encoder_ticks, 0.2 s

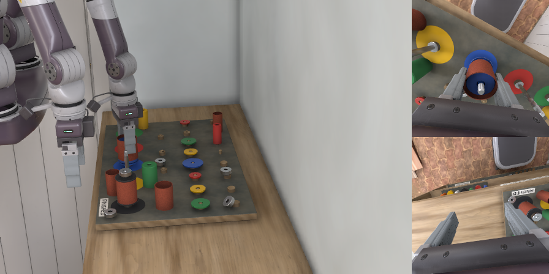R joints 46 7 25 120 0 29 -46, 262 -400 205, 0 0 -100, 0 100 0, 94. L joints -33 29 33 100 0 17 48, 354 -3 82, 0 0 -100, -26 96 0, 53. Torso joints 801. Base. Camera 428 -1650 798, 8 92 -39, 100 -10 -2
2576,2123,2327,3414,2048,2376,1520,94,1672,2382,2428,3183,2050,2245,2596,53,801,0,0,2048

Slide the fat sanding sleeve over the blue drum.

2575,2123,2328,3415,2048,2376,1521,94,1673,2398,2436,3175,2051,2228,2595,50,801,0,0,2048
